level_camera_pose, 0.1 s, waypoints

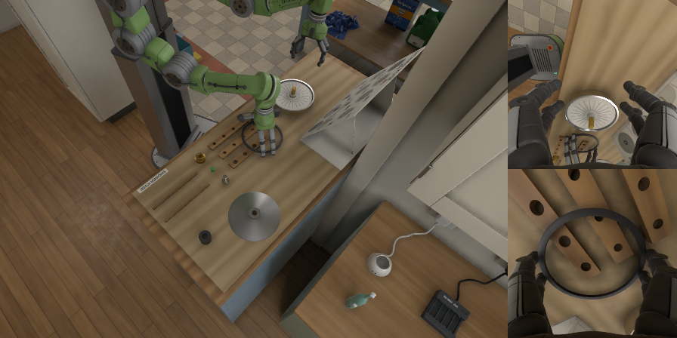R 49 934 671, 1 100 0, -23 0 97, 126, tips 19 -81 142, 18 83 142, -18 81 142, -18 -81 142. L 228 840 988, -6 99 -13, 92 0 -40, 91, tips 18 54 147, 18 -53 147, -18 -54 147, -18 54 146. Base. Camera 1835, 2 87 49, 100 -2 0
R512734418501600500477500597126t500500500i500500500m500500500r500500500 L557710497494599487592500460091t500500500i500500500m500500500r500500500 B500500500

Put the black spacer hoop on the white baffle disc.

R512731418501600500477500597125t500506502i500492503m500488505r500513505 L557710497494599487592500461091 B500501500
